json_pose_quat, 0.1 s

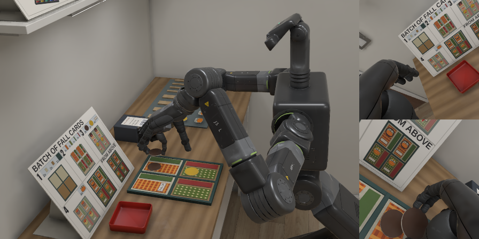R 543 29 877, 0 0 -100, 100 0 0, 48, tips 15 12 124, 24 74 125, 6 75 125, -10 43 56, -22 42 51. L 361 423 1167, 0 0 -100, -100 0 0, 96, tips 15 12 123, 21 -106 124, 4 -106 125, -13 -107 122, -28 -104 102. Base. Camera 69 1291 1725, 25 -85 -47, -96 -26 -3
{"right": {"position": [0.543, 0.029, 0.877], "rotation": [0.003, 0.707, 0.707, 0.000], "gripper": 0.048, "thumb": [0.015, 0.012, 0.124], "index": [0.024, 0.074, 0.125], "middle": [0.006, 0.075, 0.125], "ring": [-0.010, 0.043, 0.056], "little": [-0.022, 0.042, 0.051]}, "left": {"position": [0.361, 0.423, 1.167], "rotation": [0.001, 0.707, -0.707, 0.000], "gripper": 0.096, "thumb": [0.015, 0.012, 0.123], "index": [0.021, -0.106, 0.124], "middle": [0.004, -0.106, 0.125], "ring": [-0.013, -0.107, 0.122], "little": [-0.028, -0.104, 0.102]}, "base": [0.000, 0.000, 0.000]}

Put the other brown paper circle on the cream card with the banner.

{"right": {"position": [0.543, 0.090, 0.874], "rotation": [0.003, 0.707, 0.707, 0.003], "gripper": 0.033, "thumb": [0.016, 0.025, 0.123], "index": [0.023, 0.068, 0.124], "middle": [0.006, 0.070, 0.124], "little": [-0.021, 0.041, 0.052]}}
